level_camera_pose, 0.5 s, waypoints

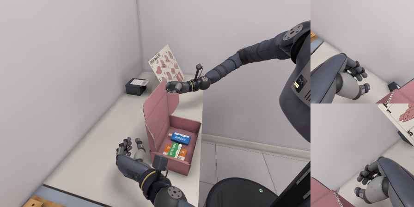R 34 376 631, -64 13 -76, -76 0 65, 13, tips 16 32 124, 21 60 126, 4 60 125, -13 61 122, -27 62 109. L -90 380 337, -2 14 99, 100 0 2, 12, tips 15 -33 125, 21 -60 125, 4 -60 125, -13 -60 122, -28 -62 109. Base. Camera 543, -2 56 83, 100 4 0
R508594408436513424424500565013t500500500i500500500m500500500r500500500l500500500 L478595334498514599600500502012t500500500i500500500m500500500r500500500l500500500 B500500500

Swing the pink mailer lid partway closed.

R513595411414514451451500587011t499501500m500499500 L479595330465513593594500535010t500499500i500501500m500500499
